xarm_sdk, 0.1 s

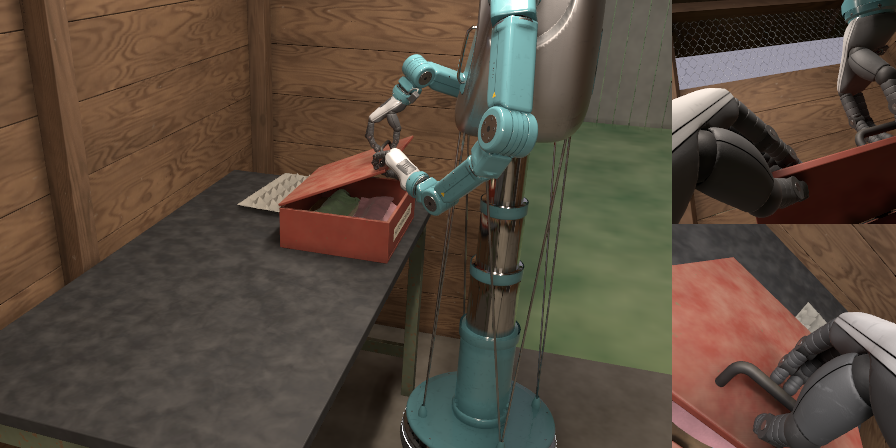R 334 -8 1074, -14 0 -99, 99 -1 -14, 30, tips 15 25 124, 21 70 126, 5 69 125. L 309 126 1059, 64 -65 -42, -54 0 -84, 3, tips 14 -35 124, 21 -52 126, 3 -54 126. Base. Camera -65 1771 1618, 27 -88 -39, -96 -29 1
right.set_servo_cartesian([334.0, -8.0, 1074.1, -172.1, 0.0, 89.3])
right.set_gripper_position(263)
right.move_thumb(15.0, 24.8, 124.0)
right.move_index(21.3, 69.7, 125.7)
right.move_middle(4.5, 69.3, 125.1)
left.set_servo_cartesian([309.1, 126.0, 1058.7, -116.4, -20.4, -125.6])
left.set_gripper_position(30)
left.move_thumb(14.3, -34.5, 124.5)
left.move_index(20.8, -51.6, 125.8)
left.move_middle(3.3, -54.1, 125.6)
base.move(0.0, 0.0, 0.0)

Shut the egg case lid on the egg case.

right.set_servo_cartesian([333.4, -8.5, 1073.5, -172.2, 0.0, 89.3])
right.set_gripper_position(267)
right.move_thumb(15.2, 24.5, 124.0)
right.move_index(21.3, 69.6, 125.7)
right.move_middle(4.5, 69.2, 125.1)
left.set_servo_cartesian([309.1, 123.7, 1059.7, -116.4, -20.6, -125.7])
left.set_gripper_position(0)
left.move_thumb(21.7, -55.6, 116.4)
left.move_index(19.9, -41.0, 121.7)
left.move_middle(3.7, -50.1, 124.0)
